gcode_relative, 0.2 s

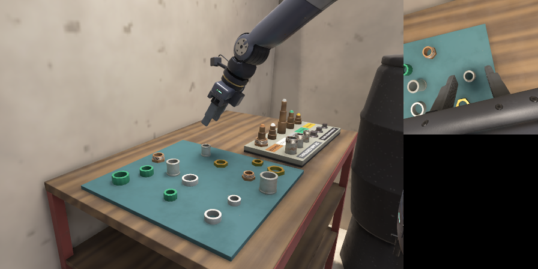R 652 -40 942, 50 5 -87, 9 -100 0, 49. Base. Camera 203 628 1168, 55 -77 -32, -81 -59 0

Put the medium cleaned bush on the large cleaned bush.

G91 G1 X28.4 Y37.0 Z-11.2 A-0.1 B0.0 C2.7 S49.4
